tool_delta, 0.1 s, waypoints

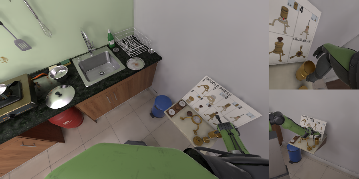R 648 794 125, 8 100 -1, 99 -8 -7, 74, tips 15 2 124, 24 91 125, 6 91 125, -10 40 66. Base. Camera 918, 0 84 54, 100 0 0

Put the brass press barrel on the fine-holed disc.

R500499508500499498494t500505500i500495500m500495500r500500499 B500500500
